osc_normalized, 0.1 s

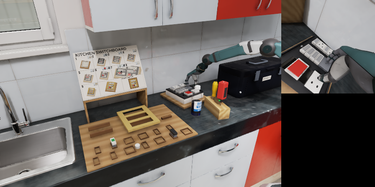R 800 -223 95, 0 17 -99, 86 -51 -9, 55, tips 15 12 125, 21 82 126, 4 82 126. Base. Camera 539 1091 652, 43 -80 -42, -89 -44 -6

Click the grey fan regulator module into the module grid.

[-0.001, 0.001, 0.048, 0.000, 0.000, 0.000, -0.18, 0.000, 0.000, 0.000, 0.000, 0.000, 0.000, 0.000, 0.000, 0.000, 0.000, 0.000, 0.000]
